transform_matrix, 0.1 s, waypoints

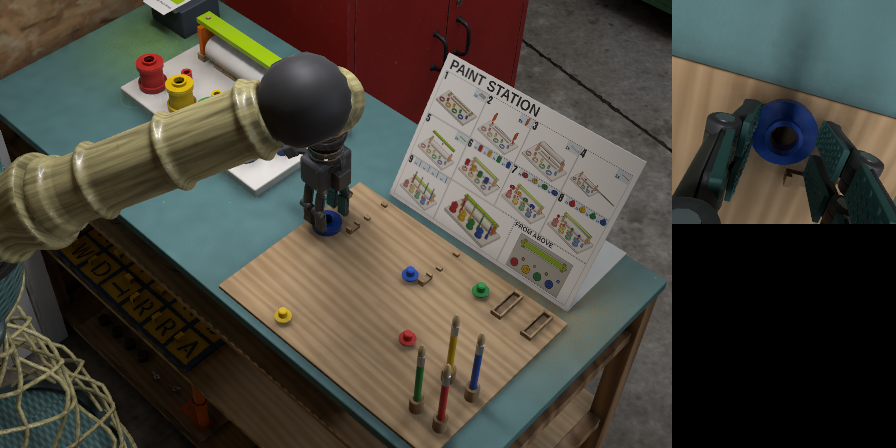R 675 -271 50, 0 0 -100, 100 7 0, 46. Base. Camera -153 -1259 1407, 44 51 -73, 76 -65 0
matrix: -0.065 0.998 -0.003 0.675 0.998 0.065 -0.001 -0.271 -0.001 -0.003 -1.000 0.050; gripper: 0.046
base: 0.000 0.000 0.000

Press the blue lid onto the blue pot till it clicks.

matrix: -0.064 0.998 0.000 0.675 0.998 0.064 0.001 -0.271 0.001 0.000 -1.000 0.041
